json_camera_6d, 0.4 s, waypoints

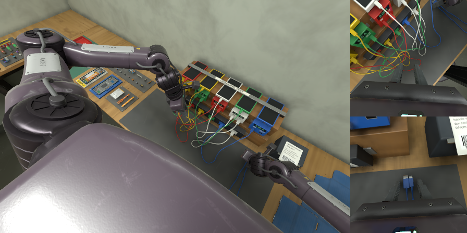R 386 209 748, 32 12 94, 77 55 -33, 45. L 45 -25 677, 34 51 79, -7 85 -52, 28. Base. Camera 1585, 0 -52 -85
{"right": {"position": [0.386, 0.209, 0.748], "rotation": [0.553, -0.829, -0.081, 0.769, 0.546, -0.332], "gripper": 0.045}, "left": {"position": [0.045, -0.025, 0.677], "rotation": [0.937, -0.120, -0.329, -0.072, 0.853, -0.518], "gripper": 0.028}, "base": [0.000, 0.000, 0.000]}

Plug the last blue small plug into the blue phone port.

{"right": {"position": [0.386, 0.201, 0.735], "rotation": [0.554, -0.829, -0.082, 0.769, 0.547, -0.331], "gripper": 0.045}, "left": {"position": [0.054, -0.026, 0.671], "rotation": [0.936, -0.157, -0.316, -0.033, 0.854, -0.520], "gripper": 0.028}, "base": [0.000, 0.000, 0.000]}
